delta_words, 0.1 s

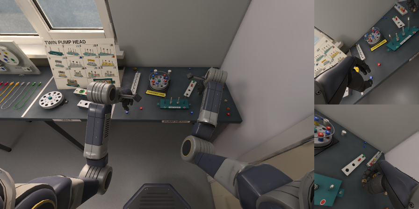R 252 555 527, 0 100 1, 25 0 97, 6, tips 15 35 125, 24 56 125, 6 56 126, -10 41 62, -22 40 56. L -141 506 386, 0 100 -1, -14 -1 -99, 20, tips 15 -29 125, 24 -64 126, 7 -64 125, -10 -41 66, -21 -39 60. Base. Head 0 52. Camera 635, 0 79 61, 100 0 0

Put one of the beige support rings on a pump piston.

R left 35 up 14 away 8 ccw 3 close 6t500506499i499496499m500498499r500500500l500500500 L right 0 close 1t500500500i500500500m500500500r500500500l500500500 B500500500
